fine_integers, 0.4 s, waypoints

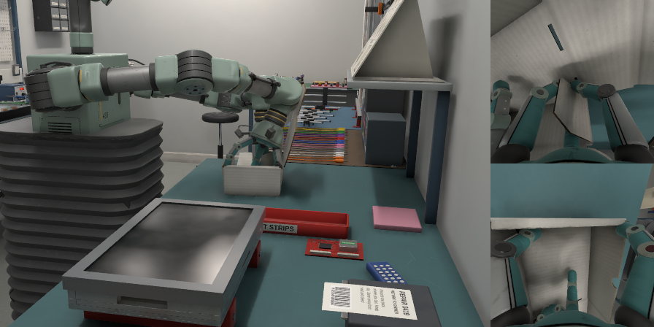R 523 -60 45, -34 -31 -89, -90 39 21, 115, tips 0 -60 147, 66 39 143, -52 30 148. L 546 96 16, 9 -9 -99, -23 97 -11, 0, tips 0 6 144, 3 -8 145, -7 -7 146. Base. Camera 754 -1368 404, -18 95 -24, 98 19 1
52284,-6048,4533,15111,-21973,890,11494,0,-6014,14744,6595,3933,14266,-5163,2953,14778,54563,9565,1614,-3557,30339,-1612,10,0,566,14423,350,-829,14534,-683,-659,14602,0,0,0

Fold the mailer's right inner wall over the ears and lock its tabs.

52611,-6411,4810,15313,-22216,812,11188,0,-6462,14709,5495,3133,14666,-5529,3197,14706,54388,9777,-496,-3679,30610,-1411,0,0,-450,13938,-905,519,13607,779,429,13628,-2,-1,-3
